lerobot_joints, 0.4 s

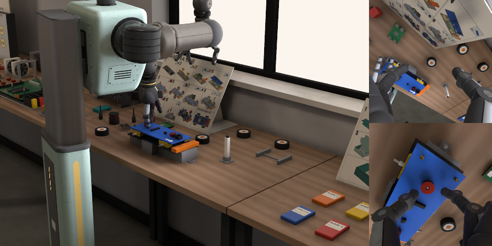R joints 88 -20 -105 101 -76 -7 158, 274 162 875, 3 3 -100, 61 79 4, 37, tips 0 -30 145, 23 102 129, 0 25 146, -23 100 131. L joints 127 33 -122 104 -73 27 -60, 531 198 1082, 0 -1 -100, 81 -59 1, 76, tips 0 47 144, 23 -103 129, 0 -46 146, -23 -103 129. Torso joints 759. Base. Camera -624 -1819 1623, 44 83 -33, 88 -47 0
{"right_j1.pos": 87.7, "right_j2.pos": -19.6, "right_j3.pos": -104.7, "right_j4.pos": 101.4, "right_j5.pos": -76.4, "right_j6.pos": -7.3, "right_j7.pos": 158.3, "right_grip.pos": 30, "right_thumb_x.pos": 0.0, "right_thumb_y.pos": -29.6, "right_thumb_z.pos": 144.9, "right_index_x.pos": 23.0, "right_index_y.pos": 102.5, "right_index_z.pos": 128.9, "right_middle_x.pos": 0.0, "right_middle_y.pos": 25.4, "right_middle_z.pos": 146.4, "right_ring_x.pos": -23.0, "right_ring_y.pos": 100.0, "right_ring_z.pos": 131.5, "left_j1.pos": 126.9, "left_j2.pos": 33.1, "left_j3.pos": -121.6, "left_j4.pos": 103.8, "left_j5.pos": -72.8, "left_j6.pos": 26.7, "left_j7.pos": -60.0, "left_grip.pos": 60, "left_thumb_x.pos": 0.0, "left_thumb_y.pos": 47.3, "left_thumb_z.pos": 144.4, "left_index_x.pos": 23.0, "left_index_y.pos": -102.8, "left_index_z.pos": 128.9, "left_middle_x.pos": 0.0, "left_middle_y.pos": -46.0, "left_middle_z.pos": 146.2, "left_ring_x.pos": -23.0, "left_ring_y.pos": -102.8, "left_ring_z.pos": 128.9, "t1.pos": 759.3, "forward.pos": 0.0, "left.pos": 0.0, "turn_left.pos": 0.0}

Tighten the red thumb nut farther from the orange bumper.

{"right_j1.pos": 89.8, "right_j2.pos": -20.2, "right_j3.pos": -104.3, "right_j4.pos": 102.1, "right_j5.pos": -75.2, "right_j6.pos": -5.1, "right_j7.pos": 158.2, "right_grip.pos": 29, "right_thumb_x.pos": 0.0, "right_thumb_y.pos": -28.4, "right_thumb_z.pos": 144.9, "right_index_x.pos": 23.0, "right_index_y.pos": 102.9, "right_index_z.pos": 128.6, "right_middle_x.pos": 0.0, "right_middle_y.pos": 25.7, "right_middle_z.pos": 146.2, "right_ring_x.pos": -23.0, "right_ring_y.pos": 103.1, "right_ring_z.pos": 128.4, "left_j1.pos": 126.7, "left_j2.pos": 33.2, "left_j3.pos": -121.7, "left_j4.pos": 104.0, "left_j5.pos": -72.6, "left_j6.pos": 26.5, "left_j7.pos": -59.8, "left_grip.pos": 60, "left_thumb_x.pos": 0.0, "left_thumb_y.pos": 47.7, "left_thumb_z.pos": 144.4, "left_index_x.pos": 23.0, "left_index_y.pos": -102.9, "left_index_z.pos": 129.2, "left_middle_x.pos": 0.0, "left_middle_y.pos": -46.3, "left_middle_z.pos": 146.2, "left_ring_x.pos": -23.0, "left_ring_y.pos": -102.9, "left_ring_z.pos": 129.2, "t1.pos": 761.4, "forward.pos": 0.2, "left.pos": -0.2, "turn_left.pos": 0.0}
